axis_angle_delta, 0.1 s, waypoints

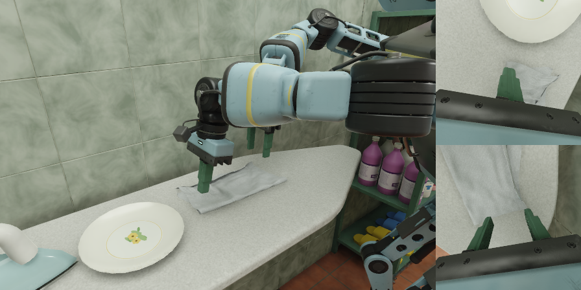R 536 44 953, 6 2 -100, 71 -71 2, 57. L 646 269 954, 15 15 -98, 71 -70 0, 0. Camera 504 785 1287, 18 -90 -40, -98 -19 -3

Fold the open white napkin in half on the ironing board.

right position: -2.4 2.2 -2.3; rotation: 0.01 -0.09 1.00 0.4; gripper: 1.0
left position: 0.8 -1.5 -2.1; rotation: 0.58 0.69 -0.43 0.1
